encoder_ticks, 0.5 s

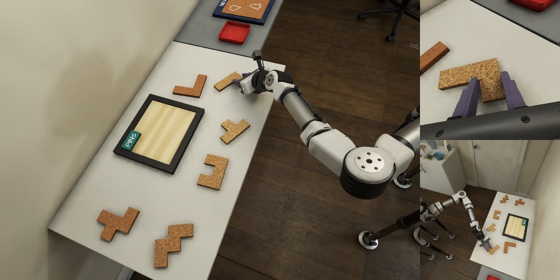R joints -40 89 102 113 -53 -31 140, 776 -272 822, 47 -65 -59, -81 -59 0, 35. Torso joints 559. Base. Camera 820 435 1589, 8 -50 -86, -100 0 -9
1597,3059,3210,3333,1451,1691,3643,35,559,0,0,2048

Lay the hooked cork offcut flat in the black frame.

1596,3095,3190,3330,1408,1688,3644,29,559,0,0,2048
